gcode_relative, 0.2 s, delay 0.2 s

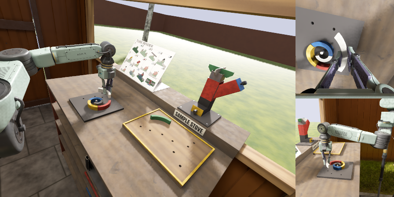R 752 156 71, 0 -1 -100, 99 -14 0, 14. Base. Camera 191 -364 494, 79 34 -50, 48 -86 17

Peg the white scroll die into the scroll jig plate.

G91 G1 X1.0 Y-0.6 Z-8.0 A0.0 B0.0 C0.0 S0.2
